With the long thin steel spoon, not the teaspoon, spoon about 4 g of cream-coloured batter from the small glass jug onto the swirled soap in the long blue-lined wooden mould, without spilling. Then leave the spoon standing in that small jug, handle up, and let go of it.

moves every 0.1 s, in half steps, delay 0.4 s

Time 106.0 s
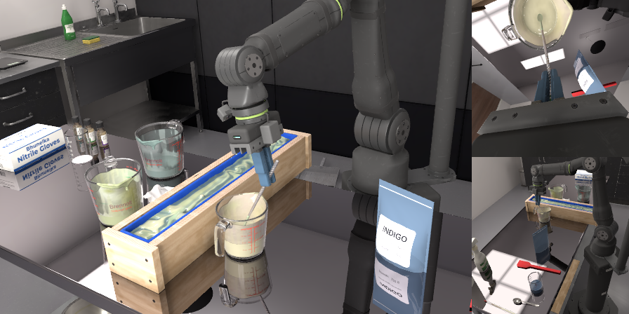C526 R509623468518597487559500581006

R521530481550500565500
R537522467564498584500
R543512465565498590500
R537524473565498594500
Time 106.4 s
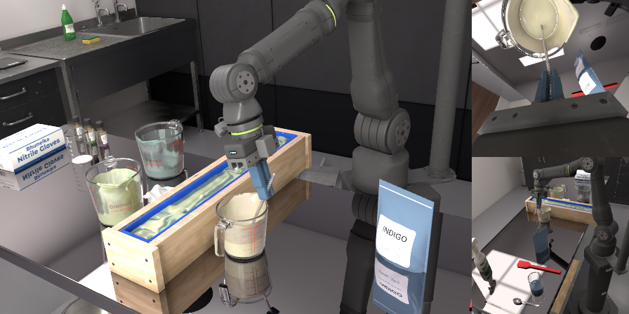C526 R508630469518598487560500580006

R518534487560498586500
R512504490537500553500
R510470494511500518500
R506470498
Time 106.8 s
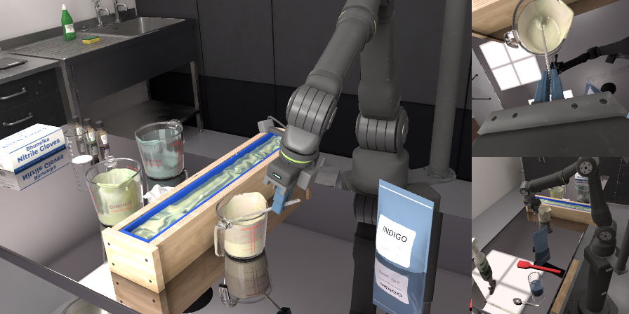C526 R515634463466590527559498581006

hold
hold
R500500500
hold
